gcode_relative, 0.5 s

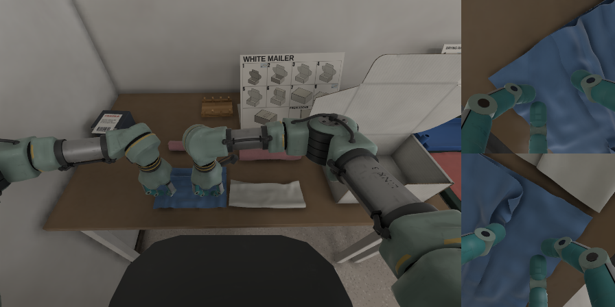R 432 70 40, 2 0 -100, -100 1 -2, 30, tips 0 -45 147, 10 6 147, -10 6 146. L 433 217 40, 3 0 -100, 100 0 3, 30, tips 0 45 147, 10 -6 147, -11 -6 146. Base. Head 0 50. Camera 104 2 624, 64 0 -77, 0 -100 0

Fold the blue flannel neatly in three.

T1 G91 G1 X0.0 Y0.0 Z0.0 A0.0 B0.0 C0.0 S29.1
T2 G91 G1 X0.0 Y0.0 Z0.0 A0.0 B0.0 C0.0 S41.7
T2 M100 (thumb) 0.0 18.6 0.2
